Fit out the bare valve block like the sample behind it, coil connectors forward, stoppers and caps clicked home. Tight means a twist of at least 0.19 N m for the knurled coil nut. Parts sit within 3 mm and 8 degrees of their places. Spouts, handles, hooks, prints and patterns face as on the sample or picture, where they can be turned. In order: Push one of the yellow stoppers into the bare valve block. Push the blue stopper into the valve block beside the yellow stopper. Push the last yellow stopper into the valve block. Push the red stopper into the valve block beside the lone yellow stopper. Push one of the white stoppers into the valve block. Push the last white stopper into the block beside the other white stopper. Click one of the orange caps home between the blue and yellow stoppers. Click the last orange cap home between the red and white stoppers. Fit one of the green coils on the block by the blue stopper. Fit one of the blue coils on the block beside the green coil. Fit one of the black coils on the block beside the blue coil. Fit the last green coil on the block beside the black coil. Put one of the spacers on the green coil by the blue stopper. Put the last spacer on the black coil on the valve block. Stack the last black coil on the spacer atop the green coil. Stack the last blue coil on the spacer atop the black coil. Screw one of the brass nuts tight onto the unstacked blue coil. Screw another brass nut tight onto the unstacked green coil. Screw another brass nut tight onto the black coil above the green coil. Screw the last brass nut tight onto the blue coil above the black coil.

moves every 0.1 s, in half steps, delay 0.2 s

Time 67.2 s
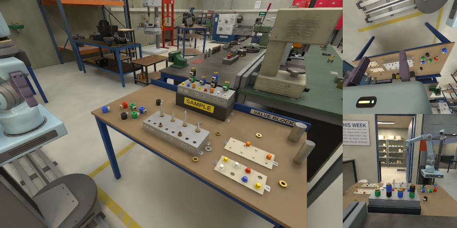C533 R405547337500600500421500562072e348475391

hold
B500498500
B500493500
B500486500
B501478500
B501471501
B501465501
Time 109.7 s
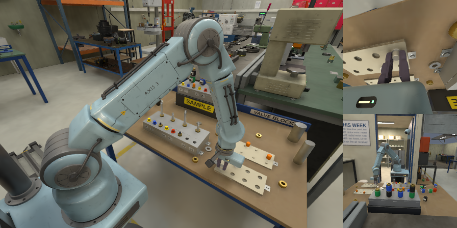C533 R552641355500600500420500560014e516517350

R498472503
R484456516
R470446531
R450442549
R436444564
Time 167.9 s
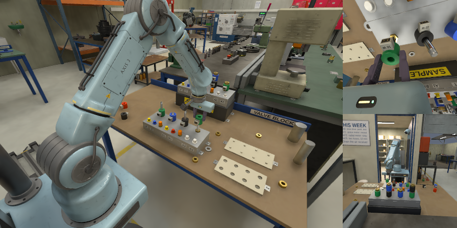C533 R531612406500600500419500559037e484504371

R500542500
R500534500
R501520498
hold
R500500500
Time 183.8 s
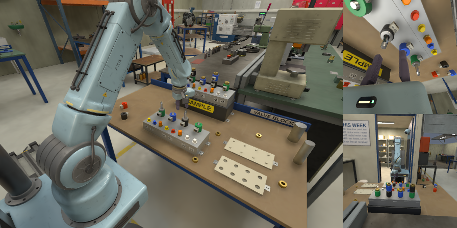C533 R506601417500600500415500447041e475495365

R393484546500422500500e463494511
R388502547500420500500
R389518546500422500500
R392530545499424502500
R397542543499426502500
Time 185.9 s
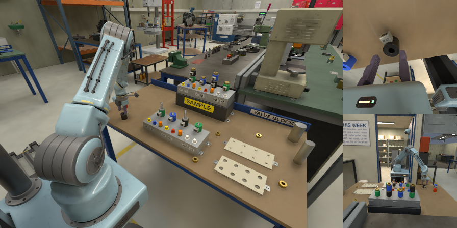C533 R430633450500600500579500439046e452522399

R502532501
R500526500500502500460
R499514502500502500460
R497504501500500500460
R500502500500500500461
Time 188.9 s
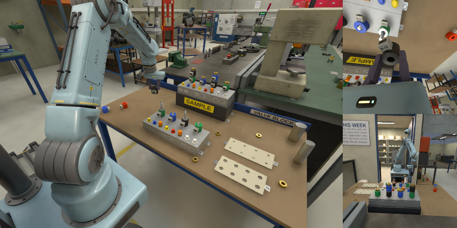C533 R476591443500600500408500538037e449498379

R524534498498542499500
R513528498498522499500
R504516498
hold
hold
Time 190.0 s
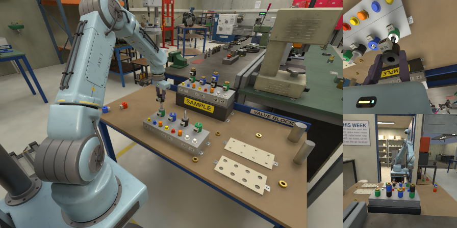C533 R484600443500600500433500574037e450503384

R500542500
R500542500
R500530500
R500518500
hold
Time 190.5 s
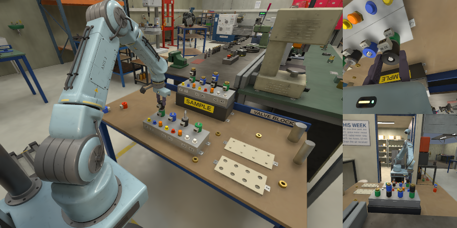C533 R484611442500600500432500574037e451507388

hold
hold
R500502500500500500510
R500502500500500500509
hold
hold
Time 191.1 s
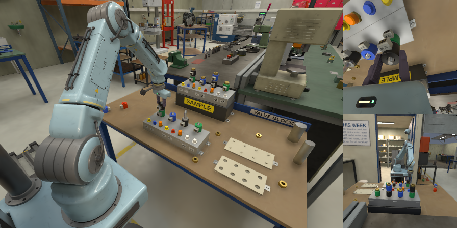C533 R484612442501600500432501574046e451509389

R499490502
R496476502
R488464504500492500500
R474458508500478500500
R452460513500456500500
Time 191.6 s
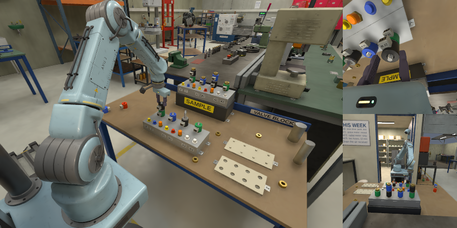C533 R483608443500600500431500572046e451507387

R428466520500434500500
R414478523500420500500e475488492
R408492525500414500500e475498499
R408508525500414500500e480506507
R408518525500414500500
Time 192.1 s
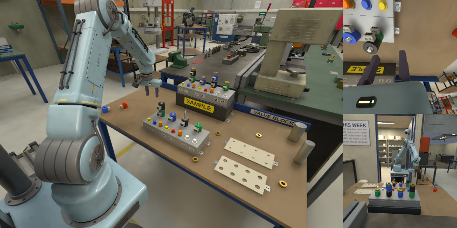C533 R464601448500600500402500519046e445503384

R408526525500414500500
R407532524500414500500
R409532523502414501500
R409534523502416501500
R411536524500416500500
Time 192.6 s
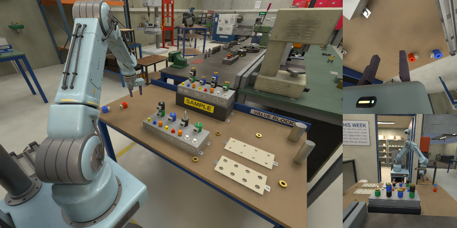C533 R439608455500600500419500441046e441508389

R408540525500414500500
R408540525500414500500
R409538523500416500500
R409540523502416501500
R409542523502414501500
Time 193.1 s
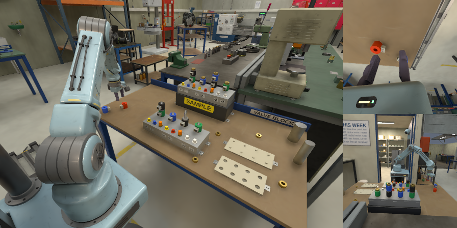C533 R417617461501600499479500402046e436518396

R417542522500420500500
R422544521500426500500
R444542516502446501500
R470534508502472501500
R489522503500488500500
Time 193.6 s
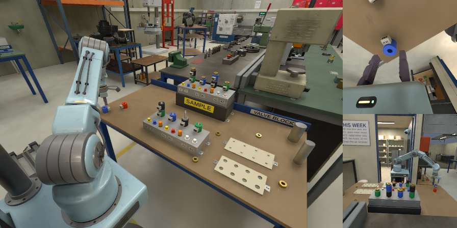C533 R394629467501600500550499414046e427534405

R497510501
hold
hold
hold
R502514501
R501526503
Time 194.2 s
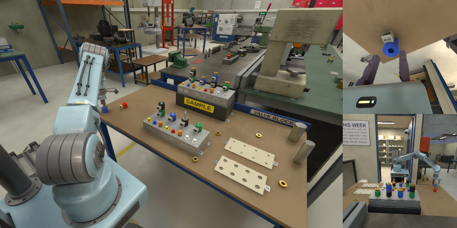C533 R392633468501600500558500418046e425539406

R501530503500498500500
R499526502500498500460
R499516502500500500460
R499504502500500500460
R500500500502500501461
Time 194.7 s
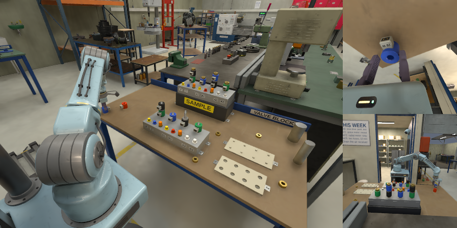C533 R392638468501600500558499419046e424543408

hold
hold
R500496500
R501482498
R507464497500506500500
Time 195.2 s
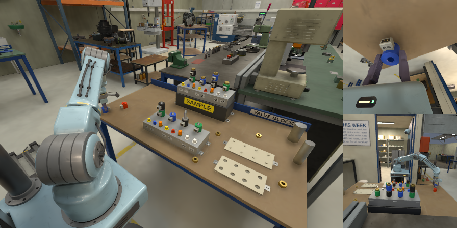C533 R392639468500600500558500419037e424544408

R532444489500522500500
R561432476500538500500
R585430467499554502500e543410463
R598436461499564502500e543412458
R603446459498568499500e546422458
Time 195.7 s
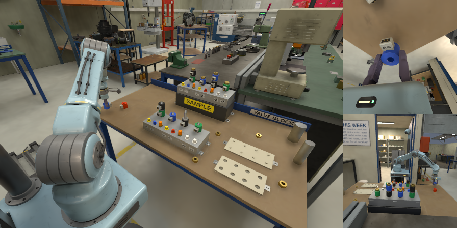C533 R401626465500600500540500408037e431527402

R609448458498572499500
R607452457500570500500
R607452457500570500500
R607452457500570500500
R609454458498570499500
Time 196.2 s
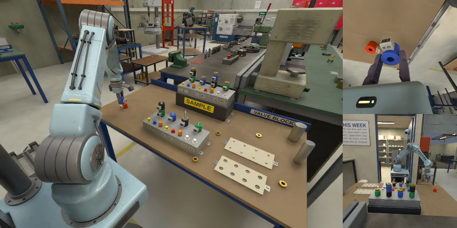C533 R426614454500600500483500401037e441512392

R609456458498570499500
R609458458500572500500
R610460456500572500500
R613462456498572499500
R612468457498572499500
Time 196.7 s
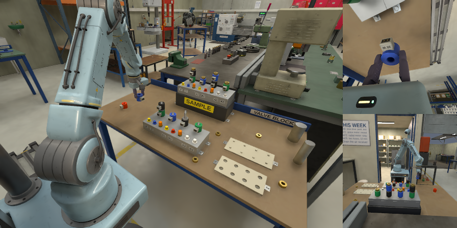C533 R455602442500600500425500433037e451499379

R614474457500576500500
R615482455500574500500e523492481
R614490454500574500500
R610500456498574499500
R607508457498570499500
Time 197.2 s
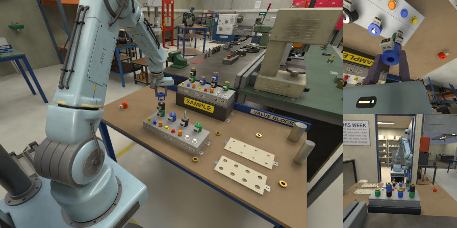C533 R486594430500600500400500497037e459493371

R594514463500560500500
R577516469500548500500
R548520482498530499500
R520520493499514497500
R505512499501504498500
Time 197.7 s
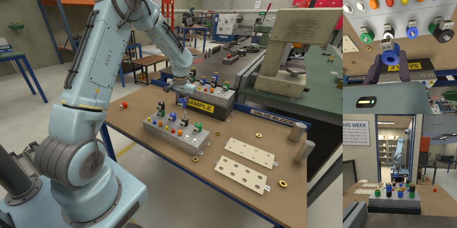C533 R513596419499600500416499555037e468496371

hold
hold
R498498499
hold
R498506499500498500500
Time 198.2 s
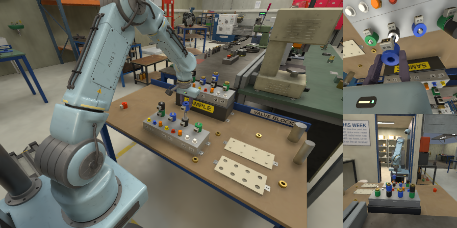C533 R515599418500600500420500560037e470498373

R498516496498496499500
R499528497
R500534500500500500500
R500542500
R498542499
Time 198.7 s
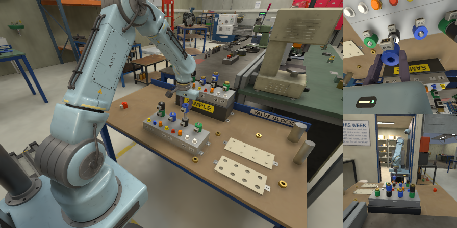C533 R515604418500600500419500558037e471500375

R500532500
R500518500
R500508500
hold
hold
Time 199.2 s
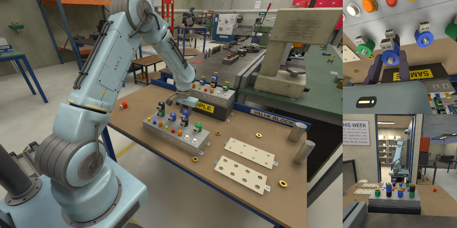C533 R515612418500600500419500558037e473503377

R498500499500500500510
R498500499500500500509
R500500500
hold
R500498500
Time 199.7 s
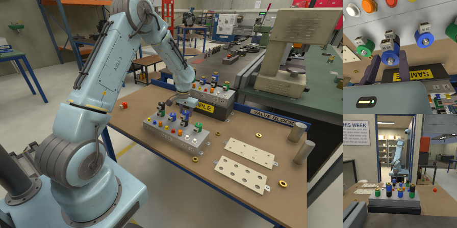C533 R515612418500600500419500559046e473504378

R497484501
R499468502
R513456501500496500500
R533452499500492500489
R557462494500490500500
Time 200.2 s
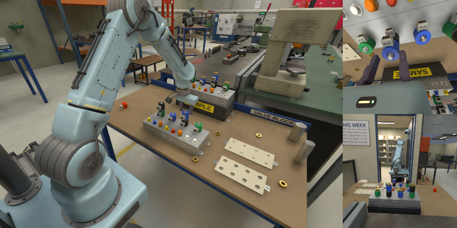C533 R516606418500600500418500558046e472501375

R572482492500486500500
R585516490500484500500
R592548490500484500500
R592574490500482500500
R587586491500484500500
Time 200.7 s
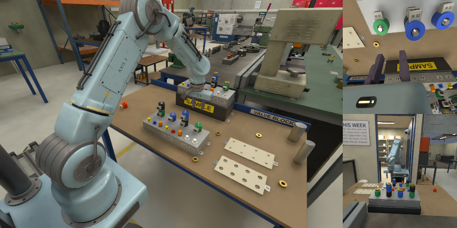C533 R533604416500600500412500548035e480503373

R581590493500484500500
R580592492501486498500
R570588493501488498500
R552574494501490498500e544570508
R530556497e526550506
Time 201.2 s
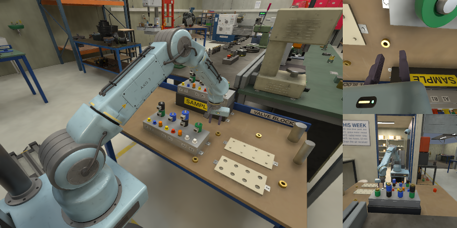C533 R556627413500600499406500534036e501524376

R512536500e513530505
R504518500500500500500e505514503
hold
hold
R498500499
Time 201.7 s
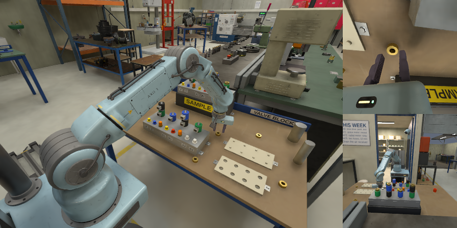C533 R562638413500600500405500531035e509536378

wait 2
R502512501
R504524500
R505528499
R503522499500500500464
R500514500
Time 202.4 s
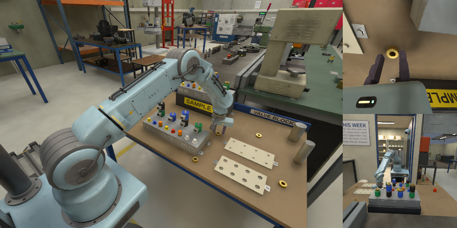C533 R562642413500600499405500531035e510539378

hold
hold
hold
hold
R500496500
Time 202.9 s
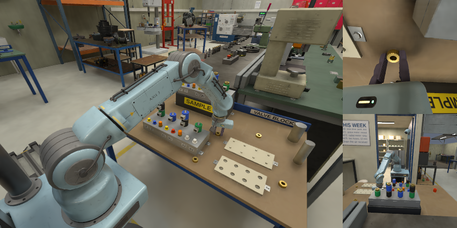C533 R562644413500600499405500531027e510540378

R500484500500498500500
R495466501500490500500
R473442507501464498500
R449424511500434500500
R431412515500412500500
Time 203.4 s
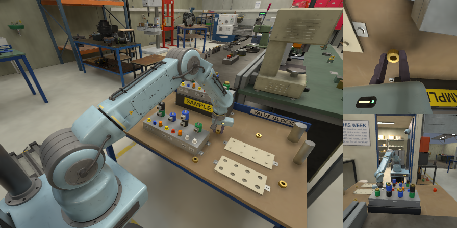C533 R560637413500600500402500519027e508534377

R422412514500400500500
R419412515500396500500
R419416515500396500500
R418424516500394500500
R420434517499396502500
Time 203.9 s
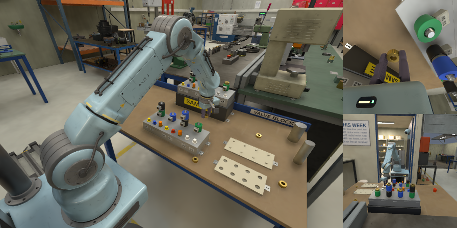C533 R542616417501600500419501442027e500516370

R420452517499396502500
R421470516500396500500e476472486
R420498517500396500500
R420522517500398500500
R431542515500412500500
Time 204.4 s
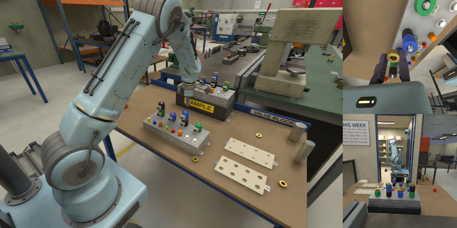C533 R517603422500600500514500401027e492502363

R443552510500426500500
R465546507500456500500
R486534503500482500500
R497518501
hold
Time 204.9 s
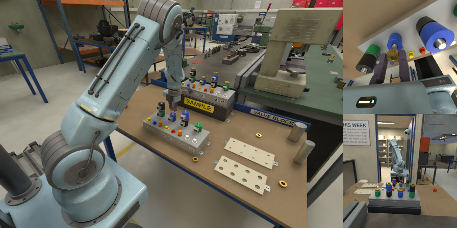C533 R505614425501600500564499423027e493507367

R501500498500500500500
hold
hold
R502506501
R504514500
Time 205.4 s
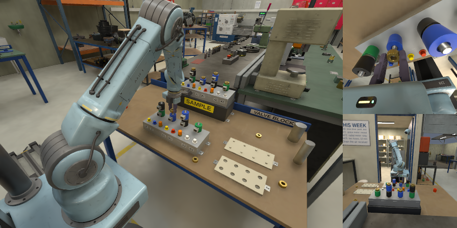C533 R505615424501600500565499424027e493507367

R504518500
R502514501502508501500
R495508497502548501500
R492502493500590500500
R489500496500610500500
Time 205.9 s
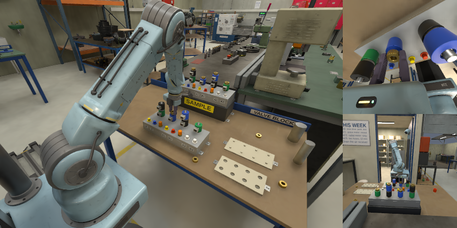C533 R505619424500600500552500415027e493509369

R488500497500614500500
R487500502499614502500
R488500504499612502500
R490500506500614500500e450496529
R490500508500614500500e449500530
